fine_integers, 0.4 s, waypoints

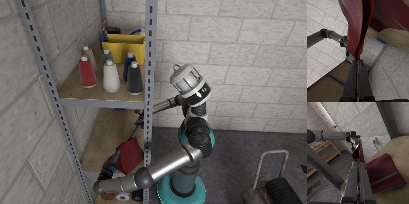R 368 -98 130, 36 92 -16, 70 -38 -60, 3. L 444 46 135, -21 -98 -4, 81 -15 -57, 2. Camera 246 769 1079, 0 -80 -61, -100 -3 4
36785,-9810,12987,-17568,-4865,-9340,252,44372,4644,13533,10924,16304,-17448,240

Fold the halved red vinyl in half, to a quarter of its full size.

38099,-10589,11866,-17979,-3795,-8371,0,45615,4052,12468,9937,17776,-17516,0
